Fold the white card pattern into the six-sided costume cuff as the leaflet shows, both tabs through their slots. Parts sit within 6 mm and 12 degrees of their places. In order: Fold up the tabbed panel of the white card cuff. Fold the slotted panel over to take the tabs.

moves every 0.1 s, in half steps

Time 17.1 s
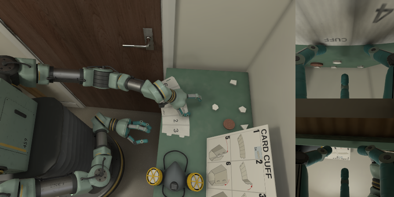C565 R477733312597508476525452584058t500463647i532519647m468519647e428708259 L530726345562578508452530582083t500550646i541475647m457475646e429691366

R496512498499498478500e483514512 L450504457497518521500i503501501
R496508500499498484500 L458504463498514519500
L464504468497512516500i504501500
L475504477
R499498497 Li505500500
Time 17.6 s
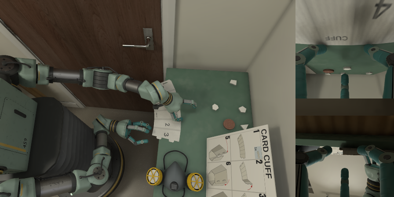C565 R477734312597500476520450584058t500463647i532519647m468519647e426710261 L523726339555584502456527586084t500551647i542476647m457475646e428692366

L492504494498502504500t500501500
Li505500500
hold
Li505500500
hold
Li505499500
R500498496
Lt500501499
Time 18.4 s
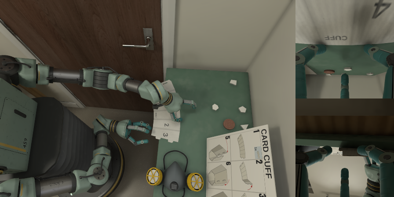C565 R477734312597500476520450584058t500463647i532519647m468519647e426710260 L523726339554584501456527586084t500550647i543475647m457475646e428692366

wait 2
Li506499500
hold
Lt500500501
R504496500t500505500i495497500m505497500 L495498496t500491501i494504500m507504500
R518496504501498498500 L497494496t500488500i490506500m511506500
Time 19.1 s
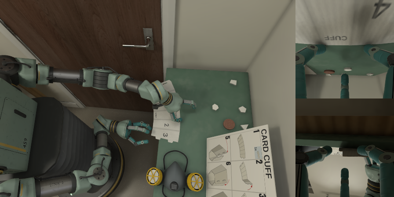C565 R477734312597500476520450584057t500464647i531518647m469518647e426710260 L522726339553584501456527586083t500550646i543475647m457476646e428692366

R529494505501496498500t500505500 L500486496t500488500
R534494503t500505500i495497500m505497500 L501474498t500488500i490506500m510506500
R528494498500496500500t500505500i495497500m505497500 L497468505500502500500t500489500i490506500m510506500e508482511
R517494497t500505500i495497500m505497500 L491470515501506503500t500488500i490506500m510506500
Rt500505500i495497500m505497500 L485478528500510504500t500488500i489506500m510506500
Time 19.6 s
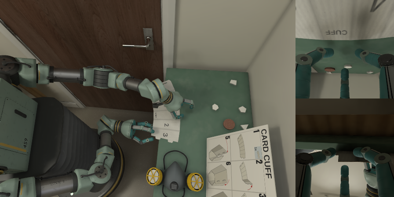C565 R483734312598499478518450585039t500472647i524514647m476514647e430706261 L523723339553585500457527586046t500530646i527484647m473485647e429690367

R500494500t500505500i495497500m505497500 L481486535501512507500t500489500i489506500m510506500
R498494499t500505500i495497500m505497500 L479490539501514507500t500494498i491505497m508505497
Rt500505500i495497500m505497500 L479494541501514507500t500482491i477513487m523513487
Rt500505500i495497500m505497500 L479496541501514507500t500498499i497502499m503501499
Rt500505500i495497500m505497500 L479500541500514509500t500490496i488507494m512506494
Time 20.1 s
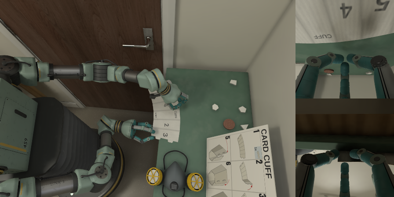C565 R484733312598499479518450585025t500479647i518510647m482510647e430705261 L519721346549587496463525590007t500513642i509495641m490495641e427690374

Rt500505500i495497499m505497499 L477502540500514509500t500508505i509495507m491495507
Rt500505500i495497499m505497499 L477504540500514509500t500499500i497502500m503502500
Rt500505500i495497500m505497500 L478506538501514507500t500507504i509495505m492495505
Rt500505500 L479510535501512507500
Rt500505500i496498500m504498500 L484516525502510505500
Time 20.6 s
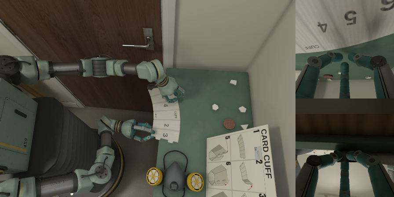C565 R484733312598499479518450585009t500487647i510506647m490506647e430705261 L515723355543590492472522593016t500517646i513493645m487492645e425690381

Rt500505500i495497500m505497500 L489520515
Rt500505500i495497500m505497500 L496522505
Rt500501500i495497499m501499499 L498520499
Rt500511494i485492490m516491489 L499516497
Rt500522485i473485476m529483475 L496512498
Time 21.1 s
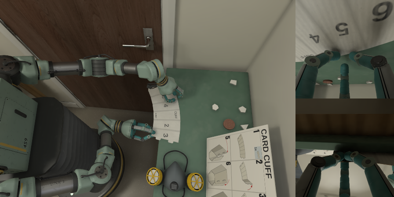C565 R484733312598499479518450585001t500491647i506503647m492505647e430705261 L514728357542591491474521594021t500519646i516491646m484490646e424691382

R498490499488500501500t500529478i466482465m537479463 L496508498
R498478499468500503500i467482466m535480465
R499466502447500504500m535480466e518474509
R497458505434500504500i467482467e521468512 L497504496t500502501
R499458511429500504500
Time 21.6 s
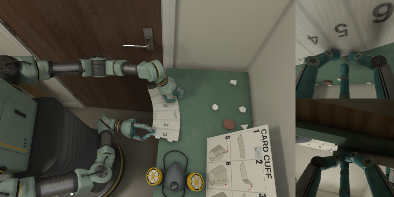C565 R483729313598496479519471594000t500494645i505502645m493504646e432703261 L514728357542590491474521594021t500518646i516491646m484490646e423692382

R499458515428502504500
R500460518428502504500e511480514
R501462522429502504500e507486512 Lt500503502i501499501
R501466527429500504500e507486512
R502468529429500504500e508484515
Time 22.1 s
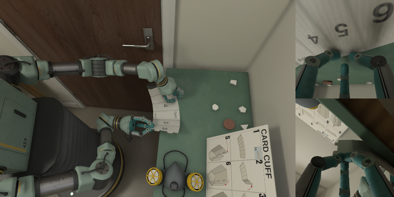C565 R484721316598489483520521596000t500494645i505502645m493504646e434699263 L514728357542590492474521594021t500518646i516490647m484490646e423691382

R501470531429500504500e509478519
R500474533429500504500e509476522 Lt500504501
R501478536429500504500e510472527
R501482536429500504500e509472528
R502486538429500504500e507472532
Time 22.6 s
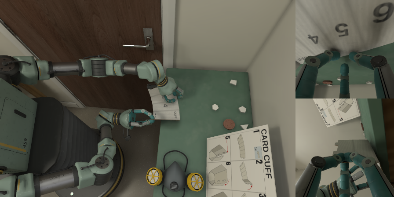C565 R484717324598484490518566573000t500494645i505502645m493504646e436695268 L514728357542590492474521594021t500518646i516491647m484490646e423692382

R502490538429502504500e505472531 Lt500504502
R501494540429500504500e503476532
R502498538429500504500e500480529
R502502538429500504500e498484528 Lt500505502
R502506538429500504500e496488527
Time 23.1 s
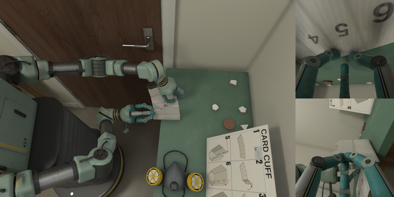C565 R484716332599483498516593532000t500494645i505502645m493504646e436691274 L514728357542590492474521594021t500518646i516491647m484490646e423691382

R501510536429500506500e495494524
R501514536429500506500e493494523
R501512527441500503500e494494522
R500508518462500502500e495496515
Lt500505502
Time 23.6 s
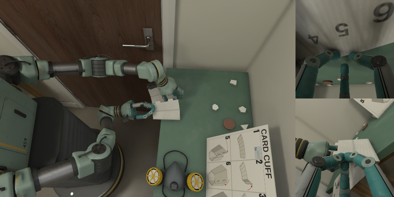C565 R485719339599486504514599490000t500494645i505502645m493504646e435690278 L514728357542590492474521594021t500518646i516491647m484490646e423691382

hold
R499498497 Lt500506502
hold
hold
Li501499500
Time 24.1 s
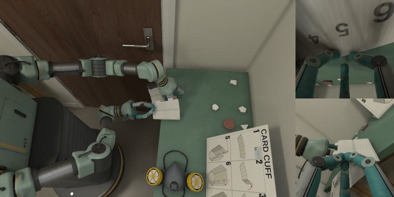C565 R485719340599487505514598486000t500494645i505502645m493504646e434690278 L514728357542590491474521594022t500519646i516491647m484490646e423691382

R498494490501502498500
R497488479502506496500
R496484465502510496500
R498486457502512496500 Li500501500
R497492454501514498500
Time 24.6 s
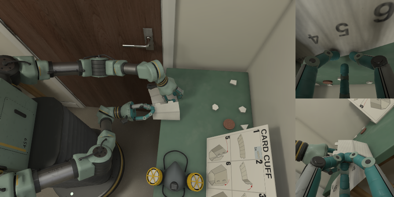C565 R485717337599485501515598486000t500494645i505502645m493504646e435692275 L514728357542590491474521594022t500519646i517490647m484490646e423691382

R498500453500514500500
R497506463490514502500
R499508478470512503500
R500508496451508506500
R500508504439506507500
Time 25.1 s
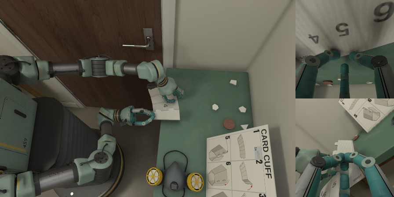C565 R485718329599486494512595473000t500494645i505502645m493504646e435694271 L514728357542590491474521594022t500519646i517491647m484490646e423691382

R501508507437506508500
R501510507437508508500e499492515
R502510505437508508500e497496512
R500512504437506508500e496502509
R501512503438506506500e497498507
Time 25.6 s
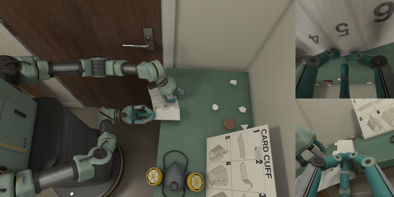C565 R485721331599488495505574433000t500494645i505502645m493504646e435692274 L514728357542590491474521594022t500519646i517491647m484490646e423691382

R499514502438506506500e497502507 Lt500505503
R500512500438506506500e497502507
R500512500437506508500e497502505
R501510498448506507500e496502503
R499508497467504504500e497502501
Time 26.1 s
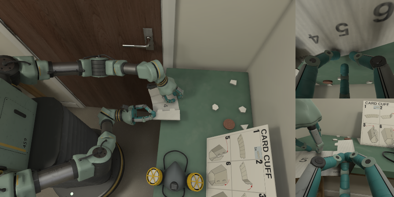C565 R486724332599490495499538408000t500494645i505502645m494504646e434693275 L514728357542590492474521594022t500519647i517491647m484490646e423691382

R499500497497500501500 Lt500506502
R498494499528496498500
R497488496551494495500 Lt500506501
R497484496562494494500
R498482495568494492500
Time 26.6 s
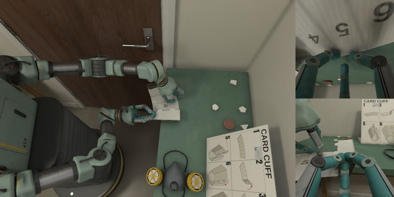C565 R485723332599490495501548412000t500494645i505502645m494504646e434695273 L514728357542590492474521594022t500519647i517491647m484490646e424691382

R496482494568494492500
R497484492568494492500 Li500499500
R497484492568492492500
R496484489566494491500
R496484489566494491500e493514486
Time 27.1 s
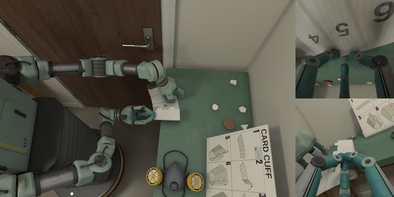C565 R485720330599488494507585448000t500494645i505502645m494504646e432699269 L514728357542590491474521594022t500519646i517490647m484490646e423691382

R495486487566494491500
R497486488566492491500
R497490488554494492500
Lt500505503
hold
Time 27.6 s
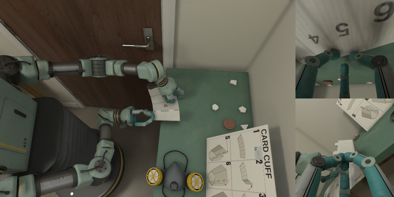C565 R485718328599486493513598487000t500494645i505502645m494504646e430703266 L514728357542590491474521594022t500519646i517490647m484490646e423691382

R498496499504500500500
Lt500505502
hold
Lt500505502
hold
Rt500516490i479489484m522487484
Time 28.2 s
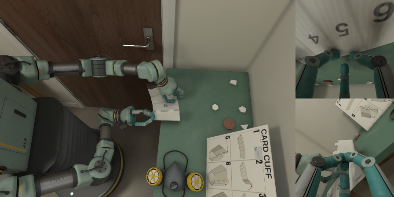C565 R485718328599486493513598489000t500494645i505502645m494504646e430703266 L514728357542590492474521594022t500519647i517490647m484490646e423691382

Rt500502499i498499499m502499499
Rt500499500i501501500m499501500
R499498497t500498500i502501500m498501500
Rt500497499i502502499m498501499 Lt500505501
Rt500493500i507504500m494503500
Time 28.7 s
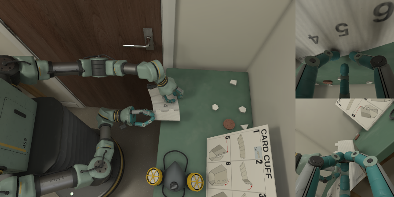C565 R485718328599486493513598489004t500490645i508503646m490506646e430703266 L514728357542590492474521594022t500519646i517490647m484490646e423691382

Rt500492500i509506500m492504499
Rt500493501i508506501m493503500 Lt500504502
Rt500496501i504504501m496502500
Rt500498501
R495498497
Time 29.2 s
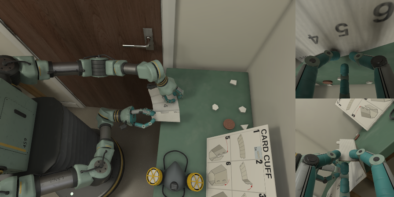C565 R485718328599486493513598489022t500482646i516510647m483509646e430703266 L514728357542590492474521594022t500519646i516490646m484490646e423691382

R486498496t500499500
R478498496 L495498497499496497500
R468500498 L488484497497490492500
R458502500 L483472494498480486500
R448502502 L477460493498472477500
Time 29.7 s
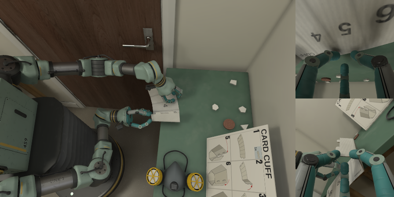C565 R479718328599486493513599489022t500481646i516510647m483510646e428706265 L513726357547588494469523592024t500522648i517490646m484490646e422693383

R437504502 L474456490498466472500t500498499
R432506503 L469460490498462471500
R439506502 L474468490497466474500t500497498
R460502501 Lt500498499
L493490497
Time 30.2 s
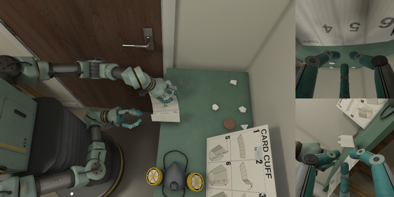C565 R468720329599486493513599489022t500481646i516510647m483510646e422712266 L508719356561579504454531583022t500519646i517490646m484490646e416700385

hold
R498498499
L497496496
hold
B500492508
B499478522
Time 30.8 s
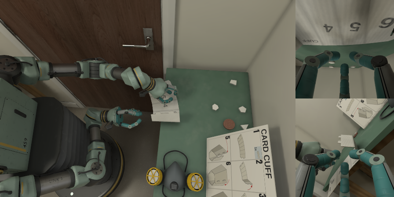C565 R468720329599486493513598489022t500481646i516510647m483510646e422713265 L508719356561579504454532583022t500519646i517490646m484490646e416700384

B500461538
L498494486503500499500 B500449548
L499494488 B500444553
B500446551
B500456542
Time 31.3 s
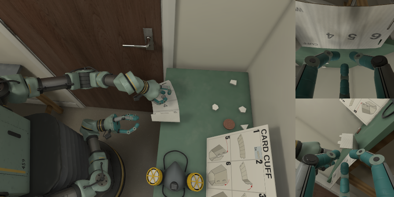C565 R465720324599486507515599491022t500481646i516510647m483510646e429713254 L501719356560579514442531576022t500519646i517490646m484490646e404700370

B500471528
hold
hold
hold
hold
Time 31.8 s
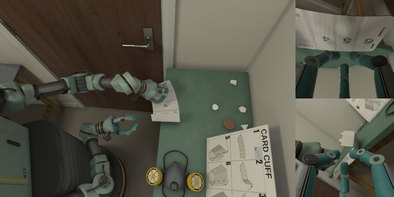C565 R463720324598486514515598492022t500481646i516510647m483510646e431712252 L497720358559579518437531571022t500519646i517490646m484490646e401700367

hold
hold
hold
hold
hold
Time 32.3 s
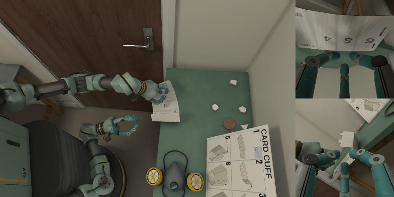C565 R464720323598486514515598492022t500481646i516510647m483510646e431713251 L498719357559579518437531572022t500519646i517490646m484490646e401700366

hold
hold
hold
R508506503500486503500 L478500499505496486500
R516516509502474507500 L459504501513492473500
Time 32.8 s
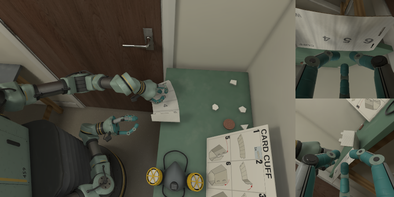C565 R464720323598487517515599492022t500481646i516510647m483510646e432712251 L496719358561577519438532571022t500519646i517490646m484490646e400701367

R523524515503462510500 L439510501518490461500
R527528518501458511500 L433510502518488456500
R527528518501456511500 L433510502518488456500
R529530517501456511500 L436510501518488456500
R529530517503456512500 L439512501520488455500
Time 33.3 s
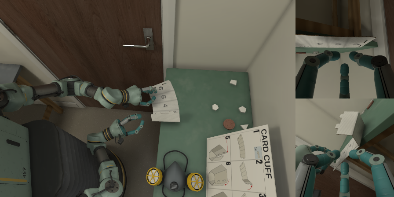C565 R469727328589493545509600498022t500481646i516510647m483510646e444702246 L484722359578552534442540571022t500519646i517490646m484490646e381713369

R535530517502456514500e557426488 L439514501520488455500
R538528516502456514500 L443518502520488455500
R543526516501458511500e544434488 L449522501521488456500
R549522512500466510500e533456483 L459534501521488456500
R550516508500474507500e523474480 L472546501520488457500
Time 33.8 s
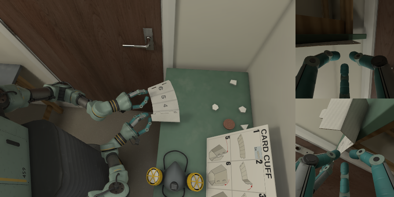C565 R478733333573499568501600500022t500481646i516510647m483510646e454690243 L474726360586521546450547573022t500519646i517490646m484490646e363722367

R548506504e514488478 L492552504519488459500
R543500500 L513552510517490465500
R536494500 L527536513511494476500
R530494497 L535518517
R518492499 L534498518
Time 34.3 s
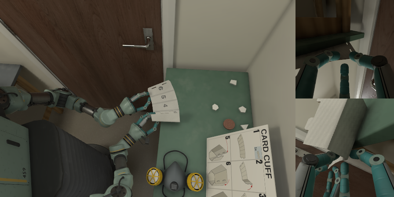C565 R485734334570500571500600500022t500481646i516510647m483510646e456687240 L477734362586500552455550574022t500519646i517490646m484490646e362727360

L529492517e530486510
hold
L508494506
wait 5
L500496497
L501496496
